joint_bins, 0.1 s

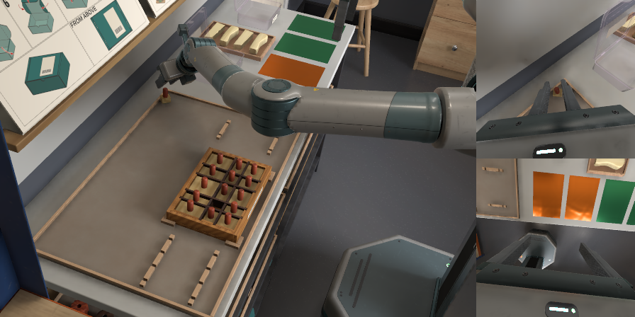R joints 105 45 -84 122 -72 98 -101, 482 -203 261, 0 0 -100, 0 -100 0, 128. L joints 83 20 -95 61 75 -39 19, 908 73 82, 59 -34 -73, -50 -87 0, 29. Torso joints 642. Base. Camera 251 1202 953, 25 -70 -66, -91 -40 8

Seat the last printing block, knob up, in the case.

128 128 128 128 128 128 128 255 128 128 128 127 128 128 127 58 128 128 128 128
